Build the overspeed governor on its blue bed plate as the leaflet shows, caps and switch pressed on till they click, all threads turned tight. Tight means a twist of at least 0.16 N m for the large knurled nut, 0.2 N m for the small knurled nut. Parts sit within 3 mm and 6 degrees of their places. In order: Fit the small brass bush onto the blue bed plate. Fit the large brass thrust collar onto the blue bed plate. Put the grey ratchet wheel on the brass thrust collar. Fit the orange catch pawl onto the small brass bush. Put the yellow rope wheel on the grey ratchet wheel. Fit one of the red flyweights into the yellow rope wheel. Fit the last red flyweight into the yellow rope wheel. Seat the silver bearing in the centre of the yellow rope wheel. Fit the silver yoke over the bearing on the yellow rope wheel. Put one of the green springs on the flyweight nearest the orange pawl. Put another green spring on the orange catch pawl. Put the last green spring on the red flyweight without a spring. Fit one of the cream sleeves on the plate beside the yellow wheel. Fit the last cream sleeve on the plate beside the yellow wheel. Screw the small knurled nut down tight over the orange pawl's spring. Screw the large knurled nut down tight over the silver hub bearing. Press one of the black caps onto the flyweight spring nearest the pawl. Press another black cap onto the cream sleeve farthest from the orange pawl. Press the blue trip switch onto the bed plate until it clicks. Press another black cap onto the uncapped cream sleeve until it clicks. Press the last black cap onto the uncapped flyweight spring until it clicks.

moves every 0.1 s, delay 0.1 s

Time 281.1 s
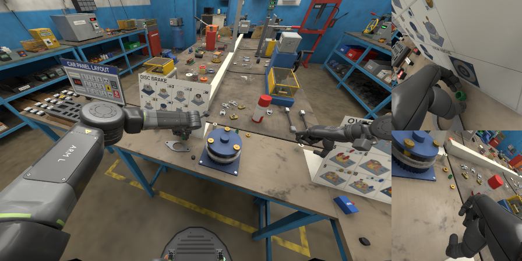C546 R611608330500600499449500586026t516518606i516575608m506543574r490540566l478539559e638552235 L481639373500600500566500425026t515473624i523433625m506433625r490460566l478461560e436561312 E500545

L499500499t500496500i500504500m500504500
Lt500496500i500504500m500504500
Lt499496500i500504500m500504500
Lt499496500i500504500m500504500
Lt500501500i500502500m500499500
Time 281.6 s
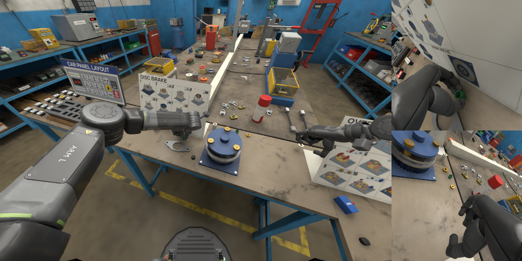C546 R611608330500600499449500586026t516518606i516575608m506543574r490540566l478539559e638552235 L481640373500600500566500425015t515468625i524438625m506438625r490460566l478461560e437561312 E500545

Lt501494498m500502499r500500499
Lt501488496i499503498m500504498r500500497l501500498
Lt501487496i499504498m500506498
R493490500500501500500t499494504i499506504 L499496499t501491497m500505498r500500497l501499497
R484476502500502500500t499490511i499511512 L499492499r500500497
